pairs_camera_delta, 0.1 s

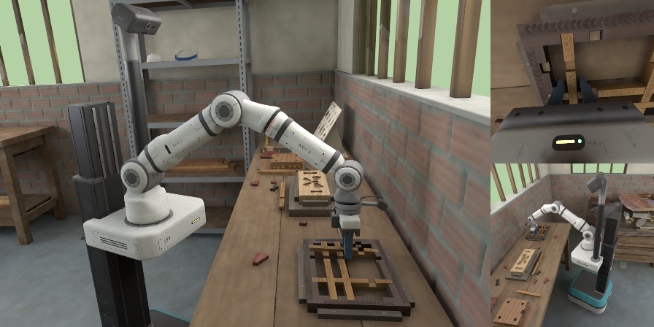R 286 245 1013, 5 96 28, -12 28 -95, 30. Base. Camera 554, -5 -96 -28

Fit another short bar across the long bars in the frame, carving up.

position x=+0 y=-3 z=-1 rotation rx=+0.1 ry=+0.1 rz=-0.1 | base forward=+0 left=+0 turn_left=+0.0
